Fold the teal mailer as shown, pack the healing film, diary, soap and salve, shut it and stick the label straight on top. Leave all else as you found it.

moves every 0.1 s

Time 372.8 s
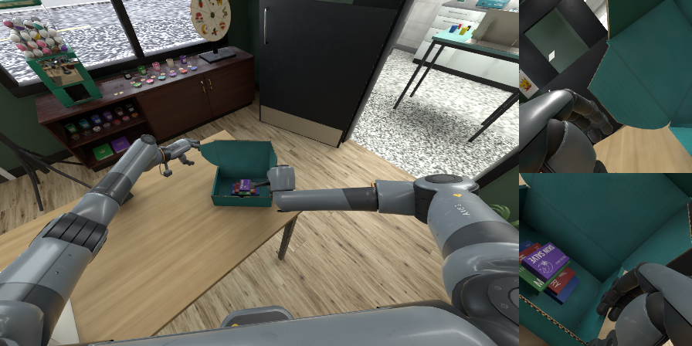C550 R511659362499600495498505600030t517523623i525567624m506571624r485572621e590580302 L427650398527588538448547429050t517486623i527420625m506420625r484419621e409591282 E494550

Ri501516503 L514504478
Ri501517503 L512505475499499499500e476507469
L512506474499497499500e476503470
Ri502518502 L514508474499496500500
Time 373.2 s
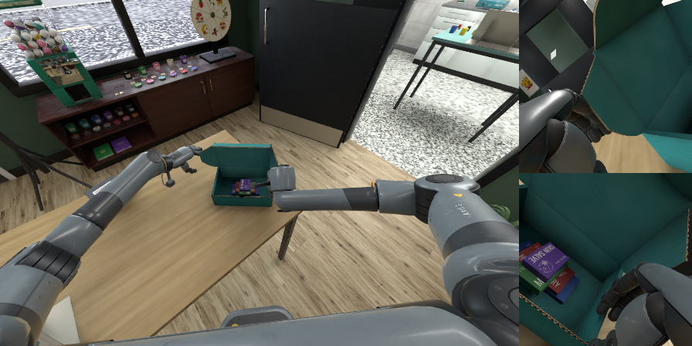C550 R512658362499600495499505600030t517523623i525568625m506571624r485572621e590580302 L432651387526588539450547427049t517486623i527421625m506420625r484419621e399595269 E494550

Ri502519502 L516507478500494500500i500499500
L518506483500493500500e497512475
Ri502519501 L522503488500492500500e516530472
Ri502520501 L526499492501490500500e536545470
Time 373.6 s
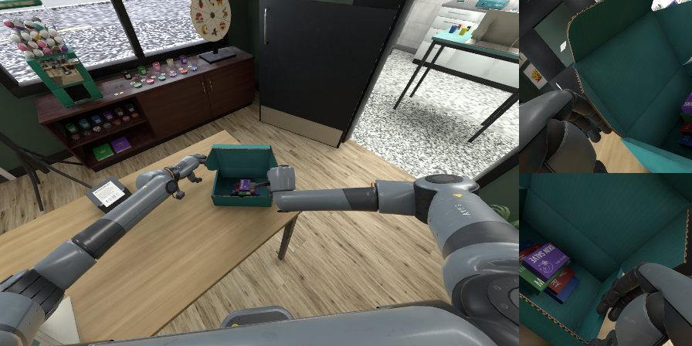C550 R511659362499600495499505600030t517523623i525568625m506571624r485572621e590580302 L439652378523588541458547422050t517486623i527420625m506420625r484419621e398601257 E494550

Ri502521501 L527496496501488500500
L528495500500486501500
L528496505500486501500
Ri502520501 L525498511500488501500
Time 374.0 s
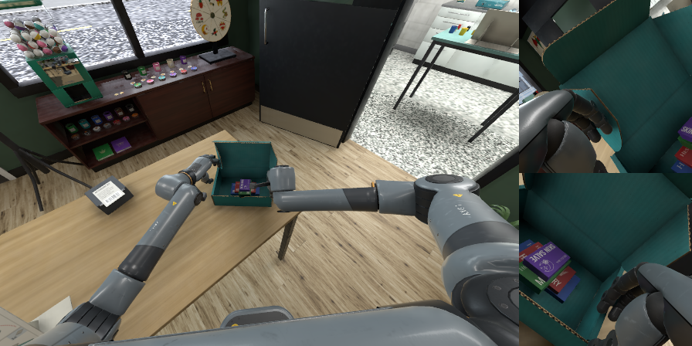C550 R511659362499600495498505600031t517523623i526570624m506571624r485572621e590580303 L451650376515588545473547416049t517486623i527421625m506420625r484419621e422618248 E494550

L521500514500490501500e546510503
Ri502520502 L516501513500493500500e531504505
L510502509500495500500e516501504
Ri502521502 L503503501e500501498
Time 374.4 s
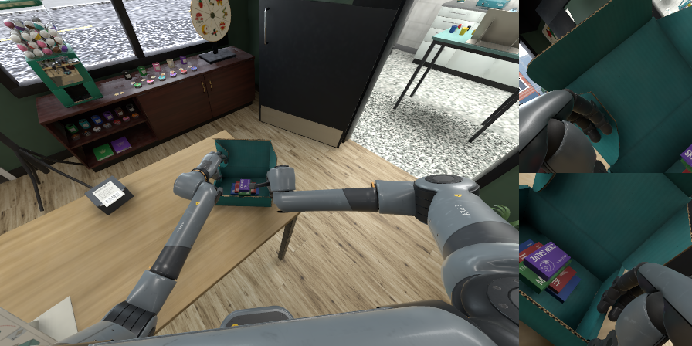C550 R511659361499600495498505600031t517523623i526570624m506571624r485572621e590580302 L457649379510588547483548414049t517486623i526421625m506420625r484419621e435620250 E494550

L498504492i500498500e488501490
L493504483e482501481
L490503476
L485502472i500498501
